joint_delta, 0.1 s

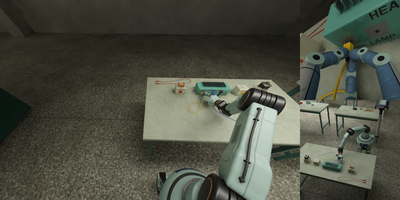R joints 36 67 78 112 56 9, 666 -274 45, 89 28 -37, -21 -47 -86, 4, tips 0 -11 146, 5 3 144, -11 9 146. Torso joints 309. Base. Camera 45 212 736, 63 1 -78, 1 -100 0

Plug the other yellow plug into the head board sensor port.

R468463585665453377496t500509495i492496495m512490492 B500500500
